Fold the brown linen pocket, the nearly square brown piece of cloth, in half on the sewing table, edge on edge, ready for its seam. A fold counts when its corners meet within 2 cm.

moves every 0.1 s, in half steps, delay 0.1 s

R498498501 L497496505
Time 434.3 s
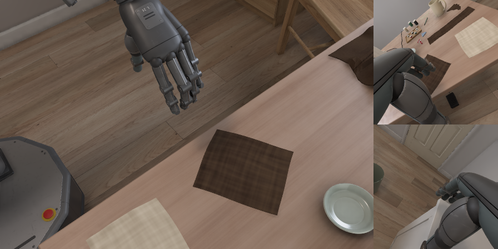C554 R324607162500600500562500422114t518487647i525624648m505625649r485625645l467623622e249601220 L482624364500600500438500578115t518513647i525376648m505376649r485375645l467377622e460529460

L509496504499498498500t500497501i500504501m500504500r500504500l500503501e500536516
L523496502498494494500t500493501i500507501m500507500r500507500l500505503e503582532
R499498502 L541498499495488491500t500490501i500510501m500510500r500510500l500507504e503620543
L558500499495482489500t500489500i500510500m500511500r500511500l500506503e506648536
L571504495495478489500t500489500i500510500m500511500r500511500l501506503
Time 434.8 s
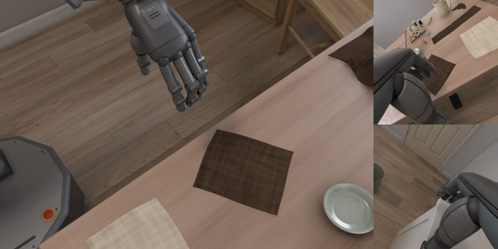C554 R323607162500600500562500422114t518487647i525624648m505625649r485625645l467623622e249601220 L487623363503600499435503576102t518504648i525385650m505384649r485383645l466383625e460538464

L578510491495474489500t500490500i500510500m500511500r500511500l500506502
L582520488495470489500t500489500i500510500m500511500r500511500l500506502
L582528482495468491500t500489500i500510500m500511500r500511500l500508502
L576538475497466495500t500490500i500510500m500511500r500511500l500509501
L568546469497466497500t500490500i500510500m500511500r500511500l500510501
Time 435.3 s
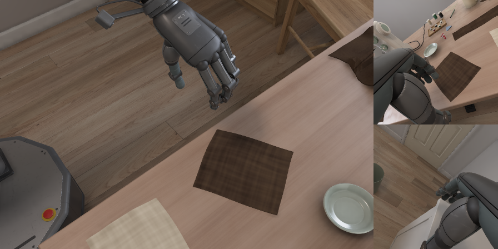C554 R324607162500600500562500422114t518487647i525624648m505625649r485625645l467623622e249601220 L503627361510599497422510561069t518488648i525401650m505401649r485401645l467395630e461571465

L555556458499468502500t500491500i500510500m500511500r500511500l500511500
L540566450500468506500t500491500i500511500m500511500r500511500l500511500
L523572440501472510500t500491500i500506500m500505500r500505500l500511500
L506570438503476512500t500497500i500506500m500504500r500504500l500504500
L495560441503484512500t500497500m500502500r500502500l500504500
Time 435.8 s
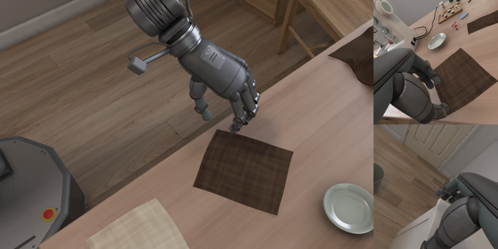C554 R324607162500600500562500422114t518487647i525624648m505625649r485625645l467623622e249601220 L513638353507600498411508545043t518475648i525415650m505416649r485415645l467411630e461607447

L487544452503490510500m500501500
L486530464502494508500t500493499i500504499m500502500
L488518480t500498500i500500499m500501500
hold
L498502499i500498500
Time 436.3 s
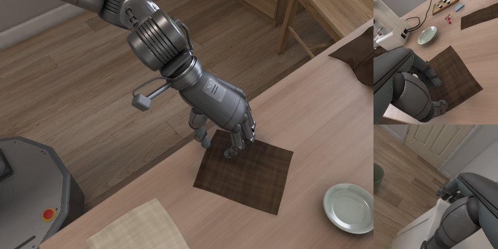C554 R323607162500600500562500422114t518487647i525624648m505625649r485625645l467623622e249601220 L511647343500600500407500537034t518470648i525419649m505418649r485417645l467414630e458623430

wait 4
L499496502
L499496504
hold
hold
hold
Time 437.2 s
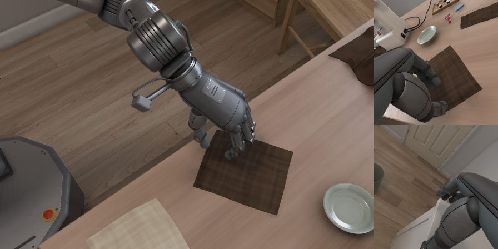C554 R323607162500600500562500422114t518487647i525624648m505625649r485625645l467623622e249601220 L511647343500600500407500537035t518471648i525418649m505418649r485417645l467414630e458623430

L498498501
L498502499
L498504499
L499508496
L499508496
L499510496
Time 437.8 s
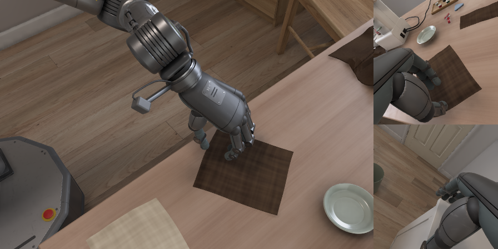C554 R324607162500600500562500422114t518487647i525624648m505625649r485625645l467623622e249601220 L511648343500600500407500537035t518471648i525418649m505418649r485417645l467414630e458624429

L499508496
L499510498
L498510501
L498512501
L499512502
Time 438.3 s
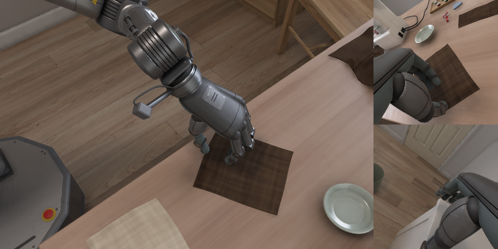C554 R323607162500600500562500422114t518487647i525624648m505625649r485625645l467623622e249601220 L511650342500600500407500537035t518471648i525418649m505418649r485417645l467414630e456626428

L499512502
L499510502
L498510501
L500510500
L500510500
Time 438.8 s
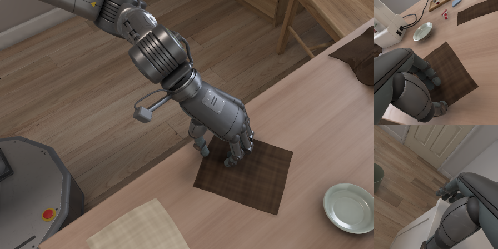C554 R323607162500600500562500422114t518487647i525624648m505625649r485625645l467623622e249601220 L511653342500600500407500537035t518471648i525418649m505418649r485417645l467414630e455628428

L501512502
L499498502
Lm500499500
hold
hold
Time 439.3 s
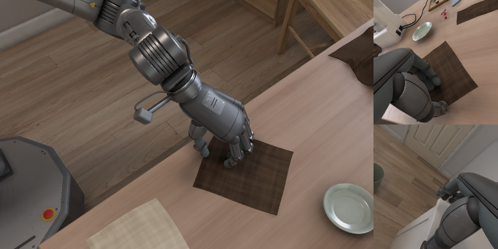C554 R323607162500600500562500422114t518487647i525624648m505625649r485625645l467623622e249601220 L511654342500600500407500537035t518471648i525418649m505418649r485417645l467414630e455628428

hold
hold
L501502502
L500504500t500500499
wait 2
L499504502
L499504502t500498500r500503500l500503500
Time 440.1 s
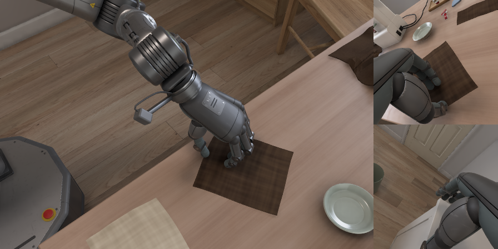C554 R323607162500600500562500422114t518487647i525624648m505625649r485625645l467623622e249601220 L511654342501600500407501537035t518471647i525419649m505418649r485417645l467414630e454628428

Lt500494500i500502500m500501500r500505500l500506500
Lt501490498i500504499m500502499
L501504502t501489498i500506499m500503499r500503500
L504504501t501490498i500506499m500504499r500503500l500502500
L504502499
L506504498t500496499i500503500m500503500r500502500l500502500
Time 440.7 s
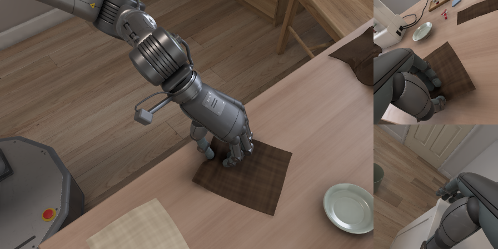C554 R323607162500600500562500422114t518487647i525624648m505625649r485625645l467623622e249601220 L511654342501600500407501537020t519460646i525423648m505421648r485423645l467420630e454628428

L508504498t500497499i500503500m500503500r500502500l500503500
L508504498i500503500r500502500
L508504498t500498500m500502500r500503500l500503500
L508504498t500498500i500501500
L508504498t500498500m500501500r500502500l501502500
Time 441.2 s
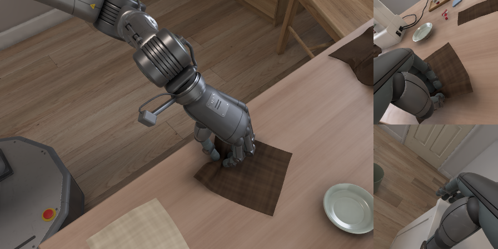C554 R323607162500600500562500422114t518487647i525624648m505625649r485625645l467623622e249601220 L513654341501600500407501537010t519455645i525430647m505426647r485426645l467424630e455628426

L508504498t500498500i500500501m500501501r500502500
L508504498t500498500l500502500
L508504498t500498500i500499501m500500501r500502500l500502500
L508504498t500497500i500500501m500501501r500502500l500503500
Lr500502500
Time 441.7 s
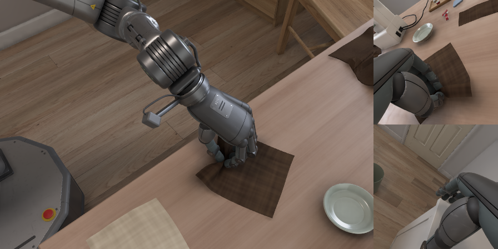C554 R323607162500600500562500422114t518487647i525624648m505625649r485625645l467623622e249601220 L515654341501600500407501537004t520453645i524433647m505429647r485429645l467427630e455628425

Lt499497500i500500501r500502500l500502500
Lt500496499m500501500r500503500l500502500
Li500501500l500502500
Lt500495498m500501500r500502500l500502500
Lt500495499
L501496502r500501500
L504476499501502502500m500501501
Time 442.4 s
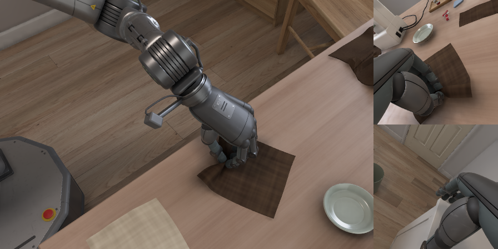C554 R323607162500600500562500422114t518487647i525624648m505625649r485625645l467623622e249601220 L515654340501600500407501537001t519452645i524435647m505432647r485434645l467431630e456628425

L512454497i500502500r500501500l500501500
L520440490500504500500t500495498i500504499m500502500r500502500l500502500
L528440488
L535452484500504500500i500505499m500502500
L540466481m500501500
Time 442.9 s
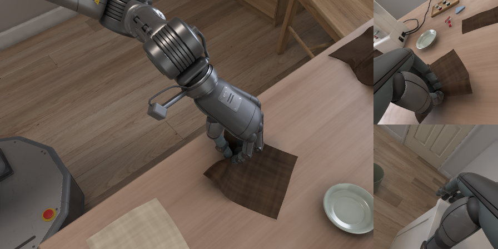C554 R323607162500600500562500422114t518487647i525624648m505625649r485625645l467623622e249601220 L518647339500600500408500539000t519450645i525433648m505434648r485436645l467433630e460623423

L544478480500504500500
L544492478t501494499m500501500r500501500l500501500
L542502480
L540512481500502500500i500505498
L535520484t501494498i500506498m500502500r500502500l500502500
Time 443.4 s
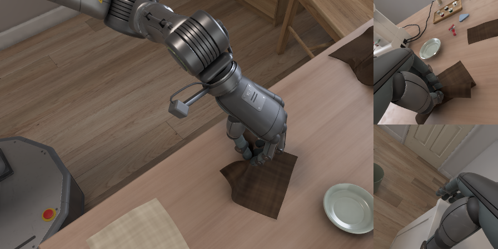C554 R324607162500600500562500422114t518487647i525624648m505625649r485625645l467623622e249601220 L527643335499600500409499541000t519449646i525433649m505435648r485437645l467434630e465619417

L531526485500504500500i499507498
L524532489t500494498i499507498
L519534493499504498500t500493498
L512534497i500507498
L508528498499502498500m500501499r500501500l500501500
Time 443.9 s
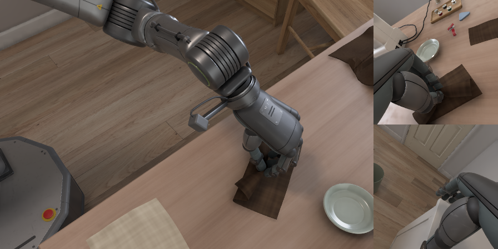C554 R323607162500600500562500422114t518487647i525624648m505625649r485625645l467623622e248601220 L533648332499600501409499543000t518449646i525433649m505436648r485439645l467436630e465620411

L502520499i500508497m500502499
Lt501492497
hold
hold
hold
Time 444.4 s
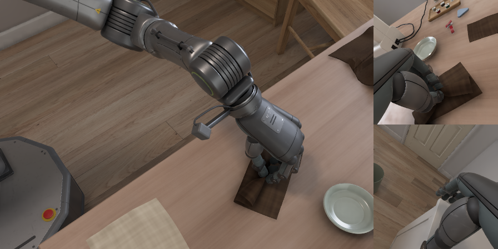C554 R323607162500600500562500422114t518487647i525624648m505625649r485625645l467623622e248601220 L534653331499600500410499544000t519449646i525433649m505437648r485439645l467437630e463622411

L501498502500502500500t500494498i499507498m500501500r500499500l500499500
L502498499499504498500t500505500i499498500m500492501r499490501l499491501
L506498498t499519502i500486501m500486501r500484501l499479501
L508496498t499526502i500480500m500480501r500479500l501476500
L508498498i500482500m500483500r501486499
L507498496r500490499l501491499
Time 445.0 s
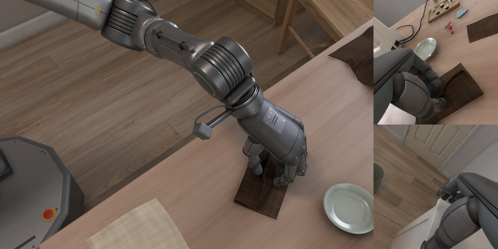C554 R323607162500600500562500422114t518487647i525624648m505625649r485625645l467623622e248601220 L535653331500600500411500545032t518469648i525419650m505420649r485421645l466415631e463622410

L507498496r500493500
L507496496
L507496496
L509496495
L511492495
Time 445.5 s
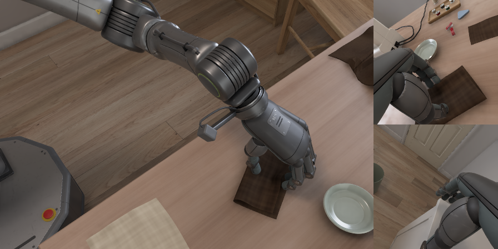C554 R324607162500600500562500422114t518487647i525624648m505625649r485625645l467623622e248601220 L537652330500600500411500545045t518476648i525413649m505413649r485412645l467410630e464622409

L513486494
L513474494
L515460494
L515444494
L513430494
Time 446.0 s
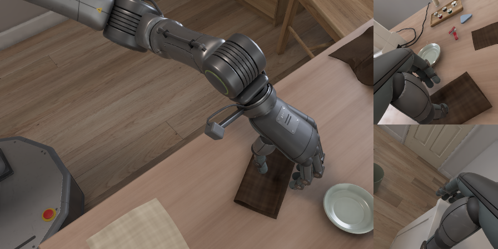C554 R324607162500600500562500422114t518487647i525624648m505625649r485625645l467623622e248601220 L540648328500600500411500545045t518476648i525413649m505413649r485412645l467410630e466619406

L509420495
L507412496
L502418499
L501428502
L499452502
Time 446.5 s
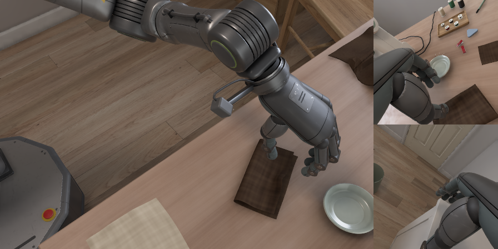C554 R323607162500600500562500422114t518487647i525624648m505625649r485625645l467623622e248601220 L542633327500600500411500545045t518476648i525413649m505413649r485412645l467410630e471611404

L499472502
hold
hold
hold
hold
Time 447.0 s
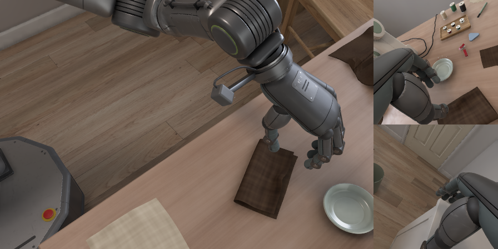C554 R324607162500600500562500422114t518487647i525624648m505625649r485625645l467623622e248601220 L542629328500600500411500545045t518476648i525413649m505413649r485412645l467410630e473608404

hold
L498498501
hold
hold
hold
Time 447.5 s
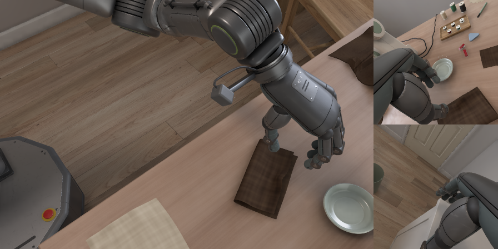C554 R324607162500600500562500422114t518487647i525624648m505625649r485625645l467623622e248601220 L542629328500600500411500545045t518476648i525413649m505413649r485412645l467410630e473608404

done
